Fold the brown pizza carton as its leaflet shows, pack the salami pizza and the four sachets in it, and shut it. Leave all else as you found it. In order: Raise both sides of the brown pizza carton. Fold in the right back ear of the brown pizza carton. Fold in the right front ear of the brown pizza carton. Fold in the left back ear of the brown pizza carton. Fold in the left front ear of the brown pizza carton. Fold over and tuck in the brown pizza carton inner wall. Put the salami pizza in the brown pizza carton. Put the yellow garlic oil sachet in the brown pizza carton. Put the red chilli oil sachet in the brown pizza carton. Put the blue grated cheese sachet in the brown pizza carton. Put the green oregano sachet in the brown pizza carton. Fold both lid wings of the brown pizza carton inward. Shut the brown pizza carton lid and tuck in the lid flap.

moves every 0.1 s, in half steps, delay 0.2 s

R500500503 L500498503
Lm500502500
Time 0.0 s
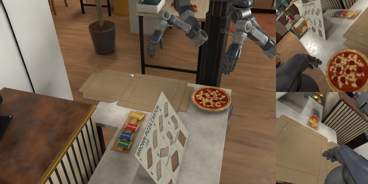C538 R519731647500600500443500418096t515488623i521606624m504606625r487607622l472604602e591725677 L617726587500600500557500582096t515512623i521394624m504394625r487393622l472396602e693721624

Li498500500m500519499r500511501l500502501
Li496500500m500544485r500542494l502524507
Li495500500m501555462r502563467l506554496
Lm502541456r503551448l507561468
Li498500500m502518469l504538454
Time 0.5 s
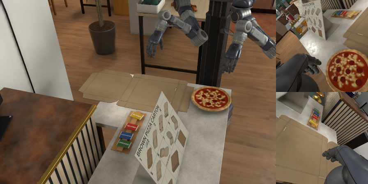C538 R519731647500600500443500418096t515488623i521606624m504606625r487607622l472604602e591725677 L617726587500600500557500582081t515512623i517394624m504439609r488437614l474423609e693721624

Lm501504487l502511463
Lm500501494l500500484
Lm500500495r500500495l501499495
Rm500498500 Ll500500498
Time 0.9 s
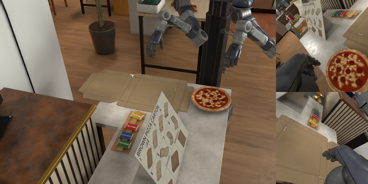C538 R519731647500600500443500418096t515488623i521606624m504606625r487607622l472604602e591725677 L617726587500600500557500582072t515512623i515395624m506456578r490460571l479461562e693721624

Ri498500500m500481499r500489501l500498501 Lr500500498
Ri496500500m500456485r500458494l502476507 Lr500499499
Ri495500500m502445462r502437467l506446496
Rm502459456r503449447l507439468
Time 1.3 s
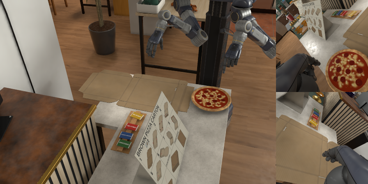C538 R519731647500600500443500418092t515488623i519606624m504584623r487590622l472598605e591725677 L617726587500600500557500582072t515512623i515394624m506456574r490460567l479461560e693721624

Ri498500500m502482469r502476456l505461455
Rl501489465
Rm500499494r500500496l500501484
Rm500500495r500500498l500501494
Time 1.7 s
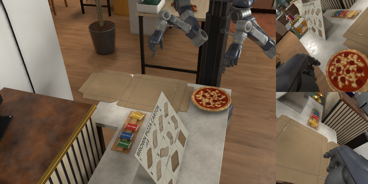C538 R519731647500600500443500418071t515488623i516605624m506544579r490539571l478538566e591725677 L617726587500600500557500582072t515512623i515394624m506456574r490459566l479461560e693721624

Rr500501496l501500497 B504498495
B514494483
Rr500500498 B527488467
Rr500500499 B537482453
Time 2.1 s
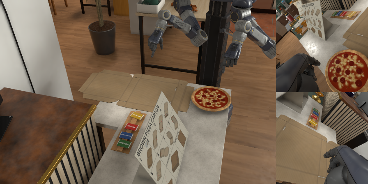C538 R516730648500600500441500419072t515488623i516605624m506544574r490540567l479539560e588725677 L613725586499600500558500581072t515512623i515394624m506456574r490459566l479461560e688721621

B544478445
R493502502 B546477443
B544479446
B536483454
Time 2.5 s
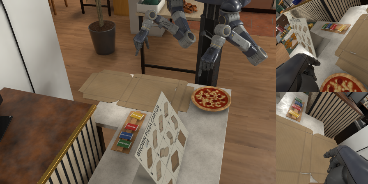C538 R485732656501600500429501429072t515488623i516605624m506544574r490540566l479539560e563725673 L572726580500600501571499571072t515512623i515394624m506456574r490459566l479461560e653721602

B526488467
B513494483
hold
hold
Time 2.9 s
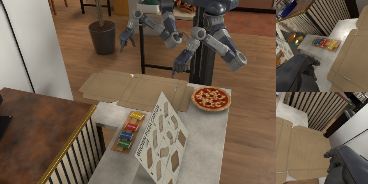C538 R468731664501600500422501437072t515488623i515605624m506544574r490540566l479539560e547725673 L546726579501600500577499563072t515512623i515394624m506456574r490459566l479461560e630721593

hold
hold
hold
hold
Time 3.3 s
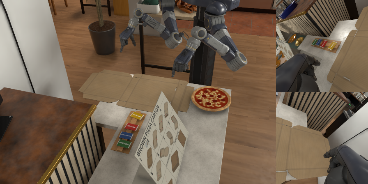C538 R469731664500600500423500437072t515488623i515605624m506544574r490540566l479539560e547725673 L548726579500600500577500563072t515512623i515394624m506456574r490459566l479461560e630721593

hold
hold
hold
hold
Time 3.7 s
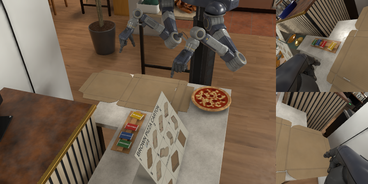C538 R469731664500600500422500437072t515488623i515605624m506544574r490540566l479539560e547725673 L547726579500600500577500563072t515512623i515394624m506456574r490459566l479461560e630721593

R499498501
R496494496499500501500
R493486487497500506500
R487478479495500509500e492508503
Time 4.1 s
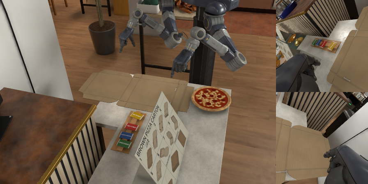C538 R468730664500600500422500437072t515488623i515605624m506544574r490540566l479539560e547725673 L547726579500600500577500563072t515512623i515394624m506456574r490459566l479461560e630721593

R483470468493500513500e486512506
R479462458491500516500e486512506
R480454448488498519500e485510505
R484448438485498519500e483512506
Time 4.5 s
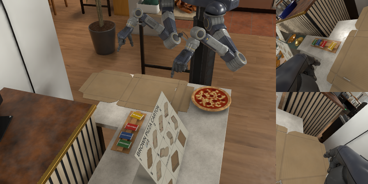C538 R464724656491599495423490437072t515488623i515605624m506544574r490540566l479539560e544726674 L547726579500600500577500563072t515512623i515394624m506456574r490459566l479461560e630721593

R488444428484496520500e479514508
R495442418482494522500e475514509
R506442409479492522500e475516512
R517442403478490520500e474516514
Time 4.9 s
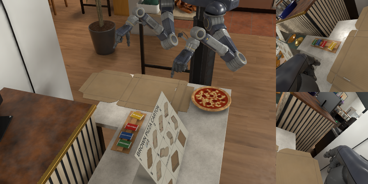C538 R461712640476596484428471437072t515488623i515606624m506544574r490540566l479539560e539728675 L547726579500600500577500563072t515512623i515394624m506456574r490459566l479461560e630721593

R529448396479488519500e471516514
R543460390479484516500e469518515
R556474388478480512500e469518518
R567490390479478508500e468518519
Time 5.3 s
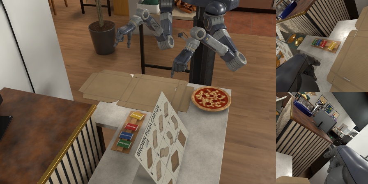C538 R467701616465588468439453437072t515488623i515606624m506544574r490540566l479539560e533731678 L547726579500600500577500563072t515512623i515394624m506456574r490459566l479461560e630721593

R579508393482478505500e467516521
R586530397486476500500e467516521
R589548405490476496500e465512519
R581556417494476495500e462506517
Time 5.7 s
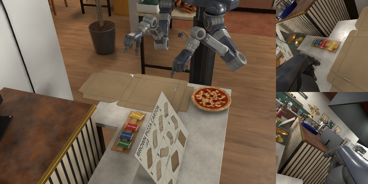C538 R484702591469582452452443434072t515488623i515606624m506544574r490540566l479539560e526735682 L547726579500600500577500563072t515512623i515394624m506456574r490459566l479461560e630721593

R562550432500478500500e456492508
R539548444503482506500e451482503
R520554453507486507500e451478503
R502562463510490507500e451474503
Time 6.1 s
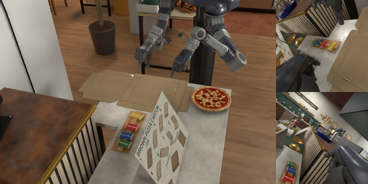C538 R498714574477582448462443427072t515488623i515606624m506544574r490540566l479539560e517733684 L547726579500600500577500563072t515512623i515394624m506456574r490459566l479461560e630721593

R486566474512494508500e452474504
R474570484513498507500e455474507
R462570494511500505500e458476507
R449566502511502505500e461476510
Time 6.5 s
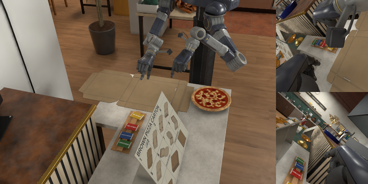C538 R496730567474585455469448420072t515488623i515606624m506544574r490540566l479539560e507728685 L547726579500600500577500563072t515512623i515394624m506456574r490459566l479461560e630721593

R444564507511504505500e465476508
R441558513510506504500e468478508
R440552517510506504500e472480509
R441542519509506503500e476482508
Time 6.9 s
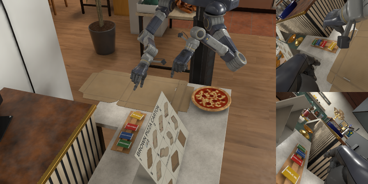C538 R484744568470588463468454417072t515488623i515606624m506544574r490540566l479539560e499723687 L547726579500600500577500563072t515512623i515394624m506456574r490459566l479461560e630721593

R447534519506506503500e480484506
R454526520506506503500e485488505
R464520518504506501500e489490503
R475514512503504503500e493492502
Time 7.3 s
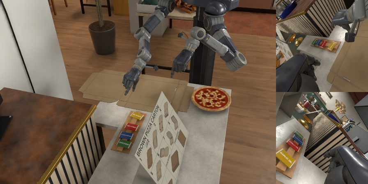C538 R472753572466589469465458416072t515488623i515606624m506544574r490540566l479539560e495720689 L547726579500600500577500563072t515512623i515394624m506456574r490459566l479461560e630721593

R487506507
R495500506
hold
hold
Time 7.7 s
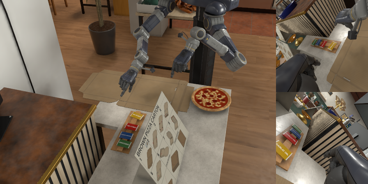C538 R468755573465589471464459416072t515488623i515606624m506544574r490540566l479539560e493719690 L547726579500600500577500563072t515512623i515394624m506456574r490459566l479461560e630721593

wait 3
R502496504
hold
R500498506
hold
hold
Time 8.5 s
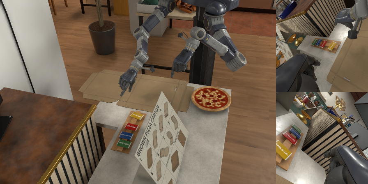C538 R468755574465589471464459416072t515488623i515606624m506544574r490540566l479539560e493720690 L547726579500600500577500563072t515512623i515394624m506456574r490459566l479461560e630721593

R501508501t500504501i500496501 L480538478501494493500t500496501i500504501
R501520501t500512501i500489501 L459580453502486486500t500488501i500511501
R500526503i500489501 L452598443504484481500t500489501i500511501
R500526503t500511499i500486495 L452598443504484481500t500489499i500514495e452504490
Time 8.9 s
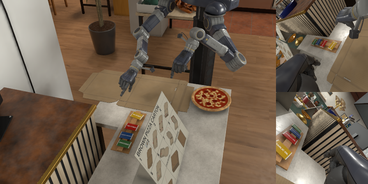C538 R468756574465589471464459416068t515490624i516603625m506544574r490540566l479539560e494720690 L544731576504600501575496566068t515510624i515397625m506456574r490459566l479461560e626723593

R503524503t500510494i500488489 L452596443502484483500t500490494i500512489e447500489
R503522503t500508493i500493493 L453594442499484483500t500490491i500507493e440500491
R502522504i500497494 L454594443499484483500t500495494i500503494e432500494
R500522503t499503494 L456588448501484484500t499497494e428496495
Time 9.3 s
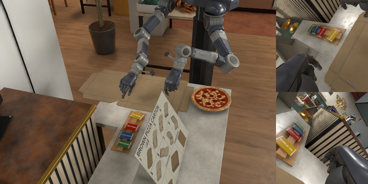C538 R468762574465589471464459416042t515506621i516584618m506544574r490540566l479539560e495722690 L534753563517598506566484574043t515494621i516416618m506456574r490459566l479461560e614723591

R500514503t500504499i500496499l500500499 L472556468500490492500t500497499i500504498r500500499
Rt500502497i499500500 Lt497499498i499500500r500501500
R502496504i499501500 L501498501t500500499
hold
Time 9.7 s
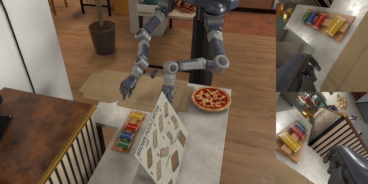C538 R468766574465589471464459416036t515511616i516581615m506544574r490540566l479539560e496723690 L527768554526596509557477579036t515489615i516419614m506456574r490459566l479461560e605723590

L500498500500500500500
Lr500499500
R499498501
hold
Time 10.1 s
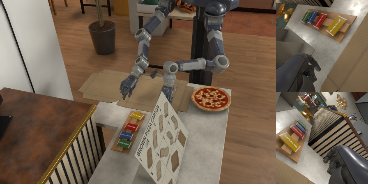C538 R468766574465589471464459416037t515511614i515583615m506544574r490540566l479539559e496723690 L527768554526596509557477579037t515489614i515418615m506456574r490460566l479461560e605723590

R500498503
hold
R500498503
hold
R500508503 L502508504
R500524506 L500524506
